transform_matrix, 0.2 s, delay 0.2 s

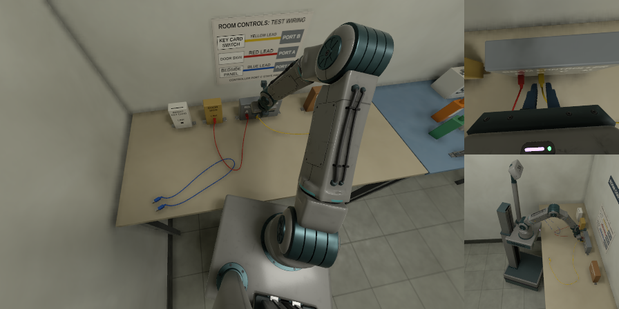R 630 152 901, 39 16 -91, 38 -92 0, 17. Base. Head 11 60. Camera -11 165 1566, 49 9 -87, 19 -98 0
matrix: 0.839 0.381 0.388 0.630 0.345 -0.924 0.162 0.152 0.420 -0.001 -0.907 0.901; gripper: 0.017
base: 0.000 0.000 0.000
head: 0.192 1.047

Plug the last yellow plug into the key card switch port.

matrix: 0.657 0.694 0.294 0.568 0.636 -0.720 0.278 0.084 0.404 0.004 -0.915 0.919
